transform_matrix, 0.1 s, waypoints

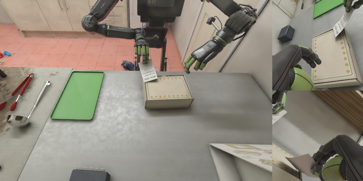R 441 -81 141, 79 8 -61, 61 8 79, 0, tips 15 41 124, 23 54 125, 6 51 126, -10 40 65, -21 39 58. L 528 146 180, 1 0 -100, -43 90 -1, 54, tips 15 -12 124, 24 -81 125, 6 -81 125, -10 -40 66, -21 -39 60. Base. Camera 1011 -104 588, -63 -3 -77, -5 100 1
right matrix: -0.108 0.608 0.786 0.441 0.994 0.076 0.078 -0.081 -0.013 0.790 -0.613 0.141; gripper: 0.000; thumb: 0.015 0.041 0.124; index: 0.023 0.054 0.125; middle: 0.006 0.051 0.126; ring: -0.010 0.040 0.065; little: -0.021 0.039 0.058
left matrix: -0.901 -0.434 0.006 0.528 -0.434 0.901 -0.003 0.146 -0.005 -0.005 -1.000 0.180; gripper: 0.054; thumb: 0.015 -0.012 0.124; index: 0.024 -0.081 0.125; middle: 0.006 -0.081 0.125; ring: -0.010 -0.040 0.066; little: -0.021 -0.039 0.060
base: 0.000 0.000 0.000

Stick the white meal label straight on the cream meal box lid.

right matrix: -0.108 0.608 0.786 0.442 0.994 0.075 0.079 -0.082 -0.011 0.790 -0.613 0.141; thumb: 0.017 0.062 0.115; index: 0.022 0.044 0.120; middle: 0.005 0.040 0.119; ring: -0.010 0.040 0.062; little: -0.020 0.039 0.055
left matrix: -0.901 -0.434 0.007 0.528 -0.434 0.901 -0.003 0.146 -0.005 -0.006 -1.000 0.180; gripper: 0.055; thumb: 0.016 -0.011 0.124; index: 0.024 -0.082 0.125; middle: 0.006 -0.082 0.125; ring: -0.010 -0.040 0.067; little: -0.021 -0.039 0.059
base: 0.001 0.000 0.000
